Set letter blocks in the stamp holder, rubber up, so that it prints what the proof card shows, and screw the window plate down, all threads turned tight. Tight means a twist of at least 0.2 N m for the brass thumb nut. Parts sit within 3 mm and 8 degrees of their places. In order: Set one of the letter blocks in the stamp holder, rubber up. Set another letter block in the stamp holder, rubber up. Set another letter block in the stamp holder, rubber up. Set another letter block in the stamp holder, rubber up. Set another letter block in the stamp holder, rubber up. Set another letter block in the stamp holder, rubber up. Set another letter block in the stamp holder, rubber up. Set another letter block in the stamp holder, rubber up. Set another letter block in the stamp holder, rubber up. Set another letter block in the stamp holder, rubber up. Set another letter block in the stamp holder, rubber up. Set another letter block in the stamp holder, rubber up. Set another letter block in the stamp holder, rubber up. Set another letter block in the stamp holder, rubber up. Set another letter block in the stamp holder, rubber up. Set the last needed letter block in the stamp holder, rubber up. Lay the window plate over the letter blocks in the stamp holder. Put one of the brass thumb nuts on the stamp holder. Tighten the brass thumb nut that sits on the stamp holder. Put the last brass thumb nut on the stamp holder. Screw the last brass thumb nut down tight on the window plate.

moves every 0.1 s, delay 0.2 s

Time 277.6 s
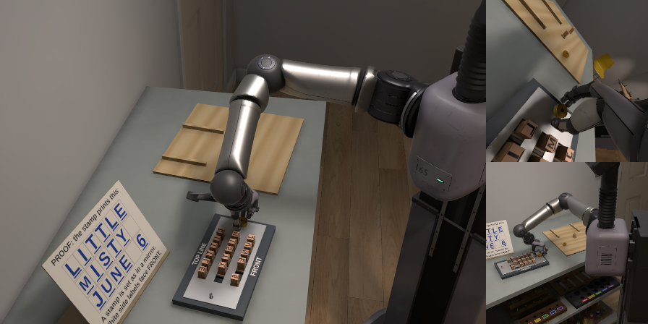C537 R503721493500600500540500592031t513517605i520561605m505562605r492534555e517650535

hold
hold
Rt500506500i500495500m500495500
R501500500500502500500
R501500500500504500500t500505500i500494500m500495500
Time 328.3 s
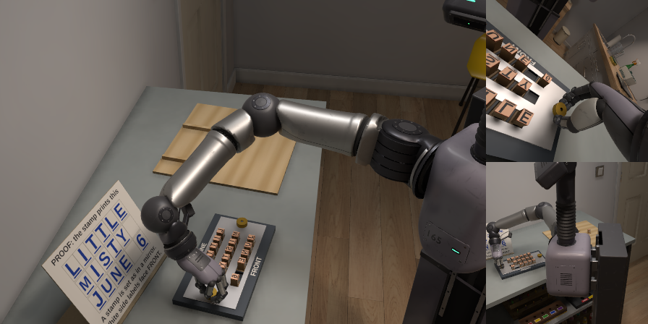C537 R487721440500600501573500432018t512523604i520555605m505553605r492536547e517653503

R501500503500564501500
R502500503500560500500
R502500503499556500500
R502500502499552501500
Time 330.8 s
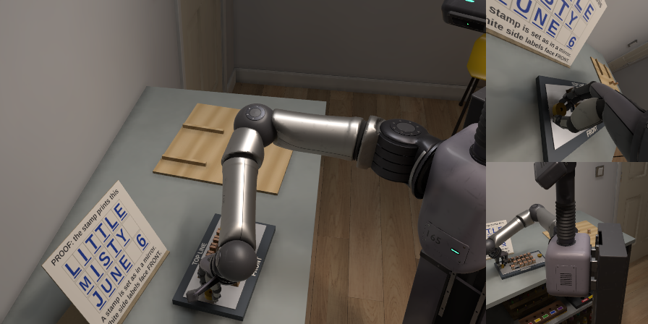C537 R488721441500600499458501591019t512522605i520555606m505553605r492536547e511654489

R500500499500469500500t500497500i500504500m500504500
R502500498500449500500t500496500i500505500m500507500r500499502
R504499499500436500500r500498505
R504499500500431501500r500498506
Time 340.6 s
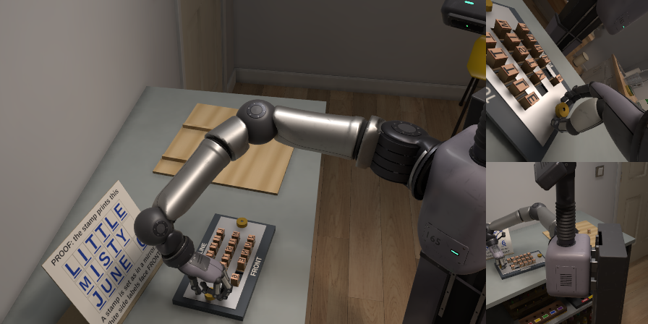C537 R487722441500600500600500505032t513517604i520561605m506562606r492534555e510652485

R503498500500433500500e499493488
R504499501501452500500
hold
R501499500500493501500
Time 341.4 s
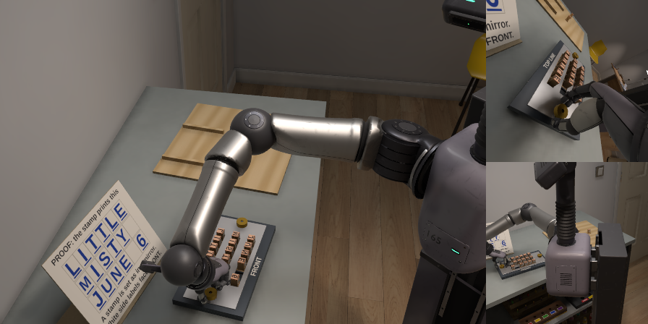C537 R488722441500600500552500585032t513517604i520561605m506562606r492534555e509650479

R501500499500501500500t500503500i500497500m500496499
R501500499500502500500t500505500i500496500m500494499
R502499499500505500500i500496500
R502499499500508500500t500504500i500496500m500495500
R501499499500515500500t500499500i500496500m500496500
R500499499500524500500t499500500i500500501m499500500
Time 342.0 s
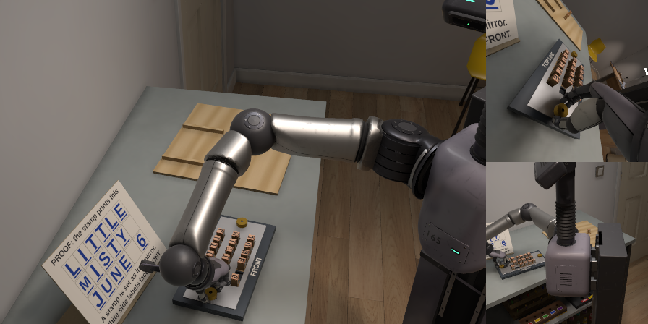C537 R488722441500600500555500583023t513521604i520557605m506557605r492534555e509650479

R499499499500540501500t500506499i500499500m499499499
R499499499500554501500t501512497i499496498m499496498r500500497
R499499499500563500500t502514497i499494498m500494498e504509524
R500499500499566500500t502512497m500493498
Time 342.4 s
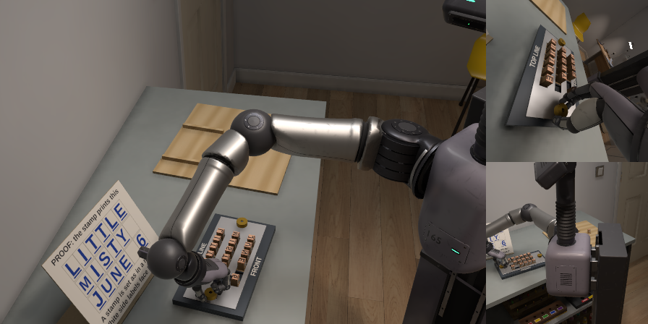C537 R487722440500600500586500551020t512523604i520556605m505556605r492534555e509651480

R500499501499568500500i499492498m500492497r500500498
R501499501500568500500r500500498
R501499502500568499500r500500498
R501499502500568500500r500500498
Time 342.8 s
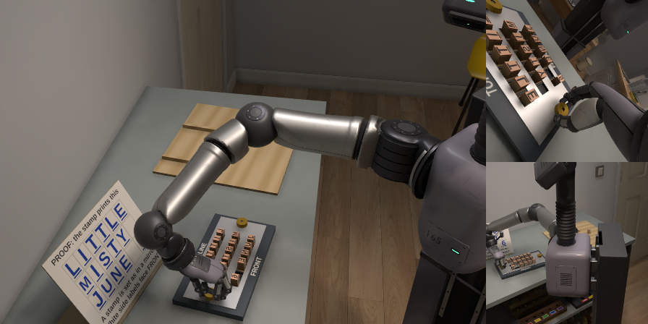C537 R487722441499600500598501480019t512525604i520557605m505556605r492534552e511653490

R501499502500568500500
R502500502499567500500r500500498
R502500501499564500500
R502499501499560500500
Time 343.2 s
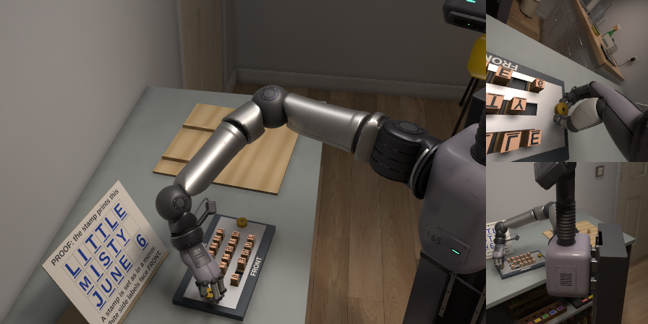C537 R487722441500600501541501409019t512525604i520557605m505556605r492534549e522655512

R503499501499555501500r500501499
R503499500499552501500
R503499500500549501500
R503500500500549500500
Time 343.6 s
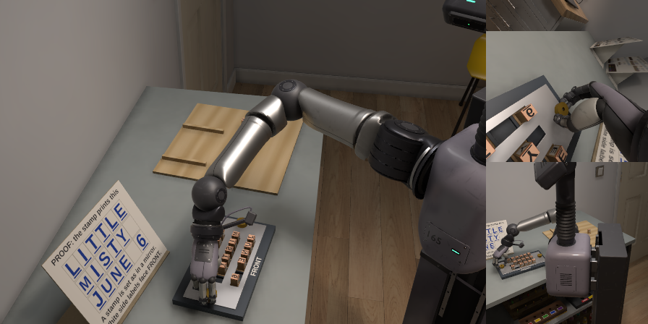C537 R488722441500600500479500402019t513525604i520557605m505556605r492535548e530658522

R503499500500549501500m500491497r499501499
R503499500500551501500
R503499499501557501500
R503499499501563501500
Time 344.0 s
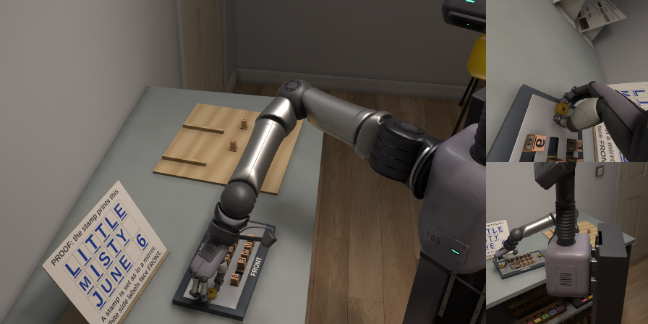C537 R488722441501600500427501432019t513525604i520557605m505556605r491536547e534660525

R502499498501567501500
R502499498501568502500
R502499498501568502500e464492443
R502499498502568501500
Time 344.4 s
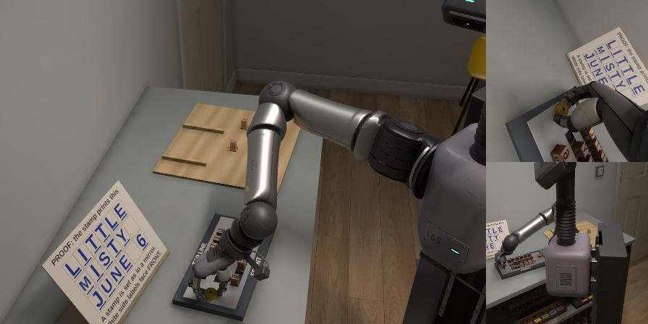C537 R488722441502600499400502503019t513525604i520557605m505556605r491536547e524655515

R500499499501568500500
R500499500501562500500
R500499500501542501500
Rt501513497m500494498
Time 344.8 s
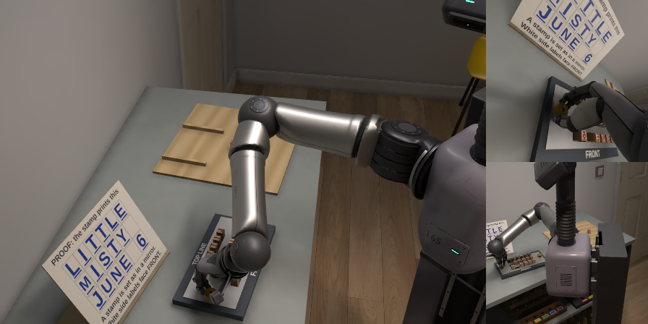C537 R488722441500600499443501582019t513523604i520555605m505555605r491536547e512653492

hold
hold
Ri499495499
R501499500500499500500t501506498i499498499m500497499
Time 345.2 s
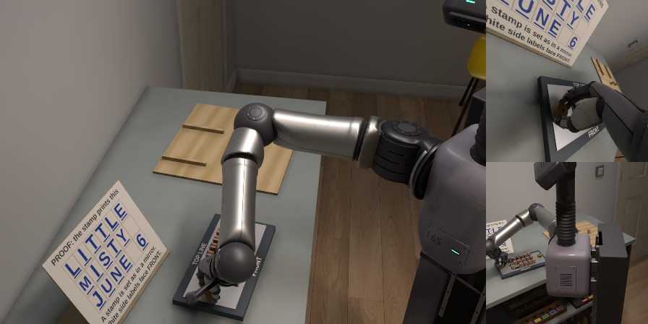C537 R488722441500600499458500591019t512523605i520555605m505555605r491536547e511653488

R501499500500498500500t500499500i500500499m500501500
R500499499500495500500t500498500i500501500m500502500
R501499498500488500500t500497500i500503500m500503500e501503505
R502499498500469500500t500497500i500504500m500504500
R503499498500449500500t500496500i500504500m500504500r500499502
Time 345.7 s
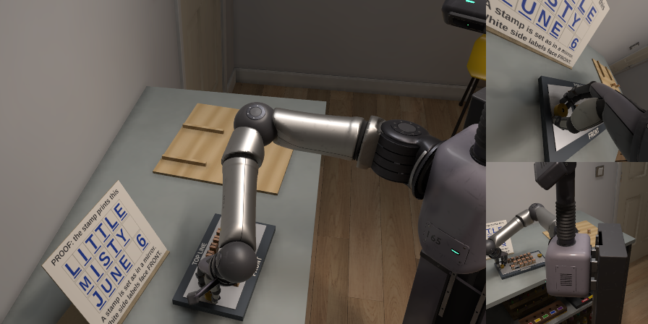C537 R488722440500600499454500589023t512521605i520557605m505557605r491536547e511653489

R503499499500436500500m500503500r500499504
R504499500500431501500r501499504e527506555
R504499501500430501500t501499500r501499505e535513560
R503499501500431501500t501500500r500499504
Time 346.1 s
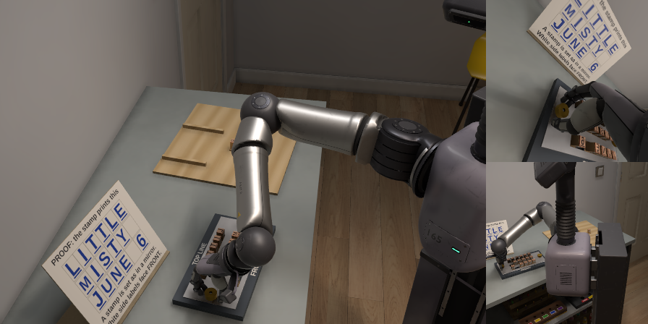C537 R488722440501600499407501536031t512517605i520561605m505561605r491535550e517653503

R502499501500433501500r500499504
R501499501500436501500
R500499501500441501500
R499499501500447501500
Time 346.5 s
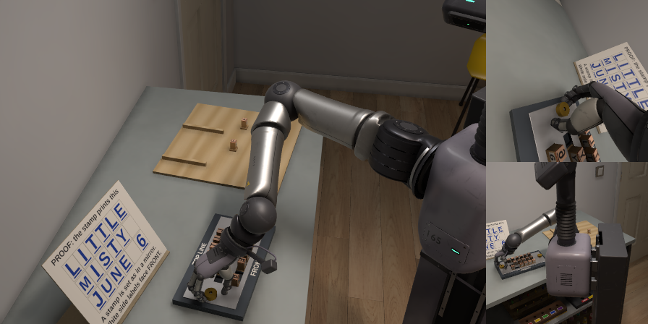C537 R489722441501600500411501455032t513517604i520561605m505562605r492533555e530658521

R499499501499450501500
R499499500499451501500
R499498500499451501500
R499498499499451500500
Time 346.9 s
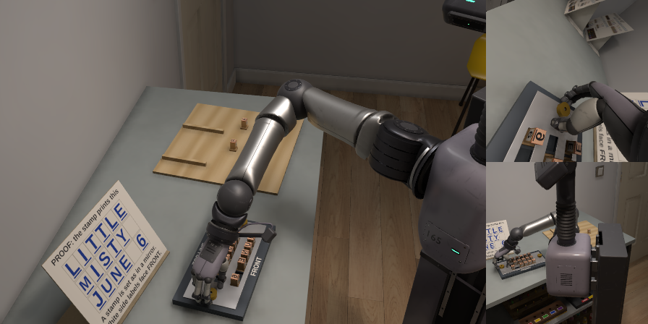C537 R489722441500600500449501414032t513517604i520561605m505562605r492533555e534660525

R499499499500446500500
R499499499500439500500
R499498499499433500500
R500498498499431500500
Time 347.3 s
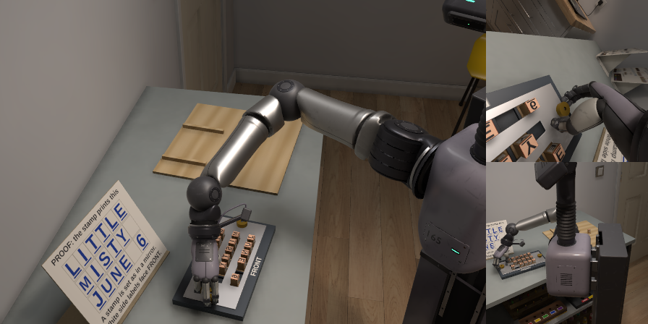C537 R488722442500600501519501402032t513517604i520561605m505562605r492533555e526656517

R500498497499430500500e467494446
R500499497499430500500
R500499498500430500500
R500499498500430500500
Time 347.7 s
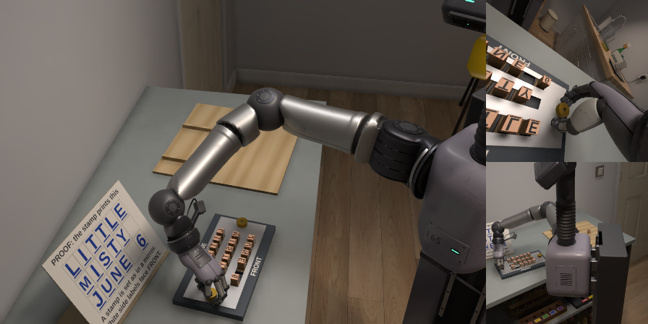C537 R487722442499600500581501441032t513517604i520561605m505562605r492533555e517653504

R500499498501430500500e488499455
R501499498501430500500
R502499499500430500500
R504498500500432500500
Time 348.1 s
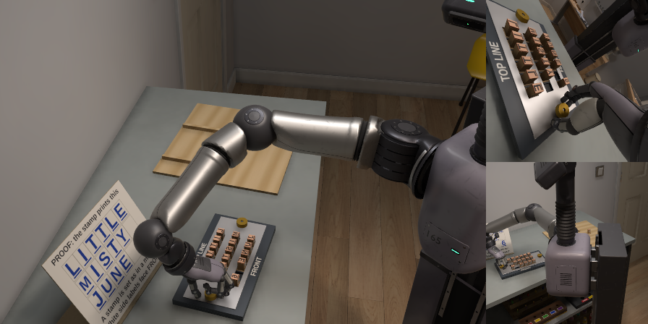C537 R487722441500600500594500535032t513517604i520561605m505562605r492533555e510652483

R504498500500450500500
R503499500501473500500
hold
hold
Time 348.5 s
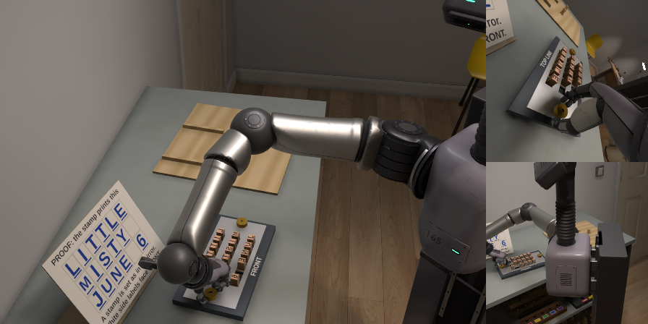C537 R488722441500600499555500583032t513517604i520561605m505562605r492533555e509649479

hold
R501499499500501500500t500503500i500499500m500498500
R501498499500503500500t500505500i500496500m500495500
R501499499500505500500t500505500
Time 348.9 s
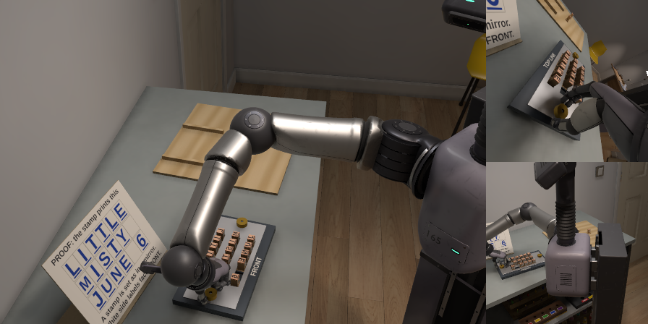C537 R488722441500600500552500585031t513518604i520561605m505561605r492533555e509649478

R501499499500508500500t500505500i500496500m500495500
R501499499500515500500t500499500i500496500m500495500
R501499499500524501500t500499500e500508505
R500500499499540501500t500504499i499500500m500499499
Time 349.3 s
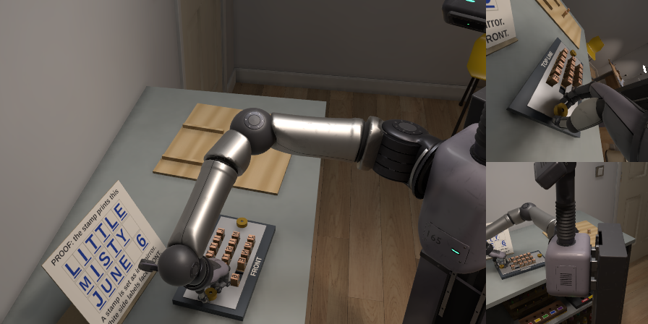C537 R488722440500600500558500581022t513522605i520557605m505556605r492533555e509649478

R499500499499554500500t501510498i499498499m500496498r500501499
R499499499500563500500t501514496i499495498m499494497r500500497
R499499500500567500500t502513496i499493498m499492497
R500499501500568500500r500500498
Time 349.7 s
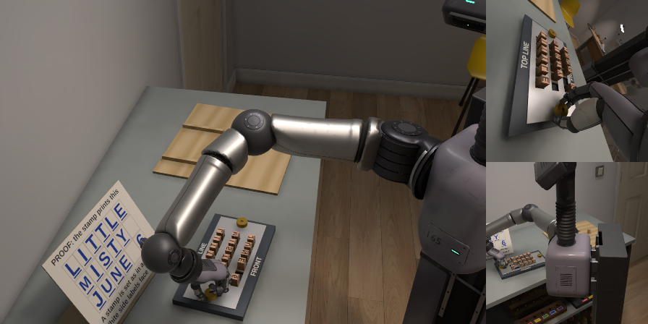C537 R487722440500600500591501542020t512524604i520557605m506556605r492534555e509652481

R501499501499568500500t501509498r500500498
R501499501499568500500t501511497r500500498
R501499501499568500500m500492497r500500498
R501499501500568499500r500500498
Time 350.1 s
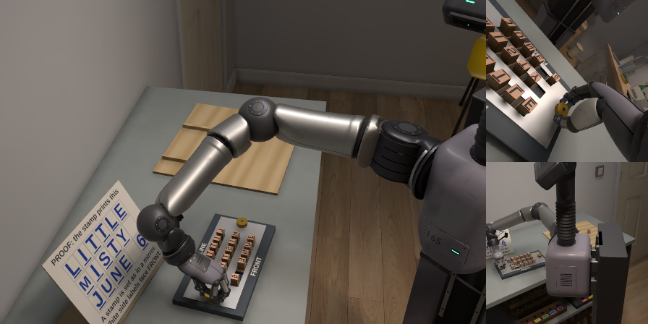C537 R487722441499600500592501460019t512524604i520556605m505556605r492534552e512653494

R502499501500567499500r500500498
R502499501499563500500
R502499501499560501500
R503499501499556501500r500501499
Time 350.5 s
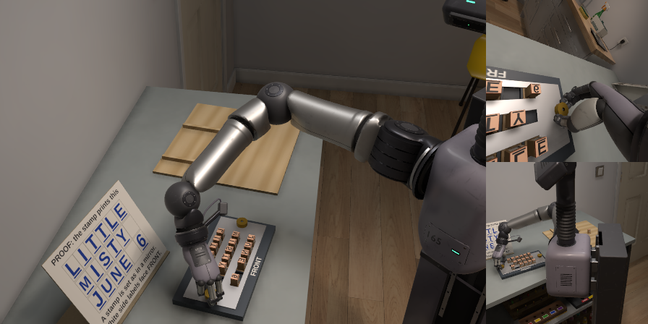C537 R487722441500600501532501405018t512525604i520556605m505556605r492534549e522654512

R503499500499552501500e521508520
R503499500500549501500
R503499500500549501500
R503499500500549501500t502510497i499492498m500491497r500501499
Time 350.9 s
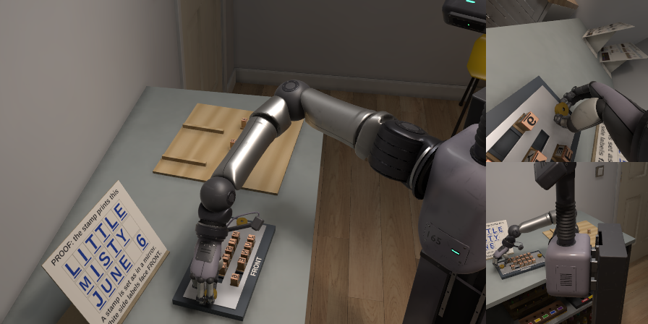C537 R488722441501600500464500407018t512525604i520557605m505556605r492535548e532659523

R503499499500551501500
R503499499500557501500
R502499499500563501500
R502499498501567501500
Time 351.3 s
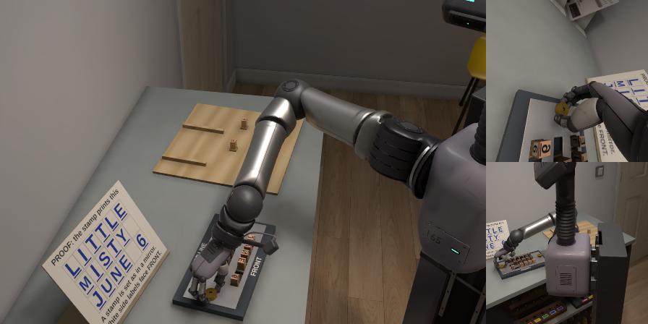C537 R488722441502600500412501453018t512526604i520557605m505557605r492536547e531658522

R502499498501568501500e459488445
R502499498502568501500
R502499498502568501500
R500498499502568501500
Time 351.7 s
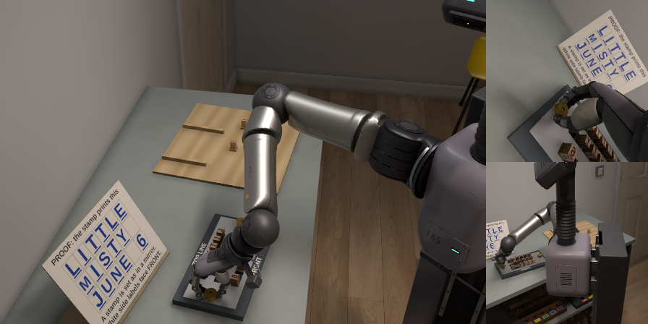C537 R488722441501600499403502524018t513525604i520556605m505556605r492536547e520654510

R500498500502562501500
R500498500501542501500e492505476
hold
R501498500500506500500
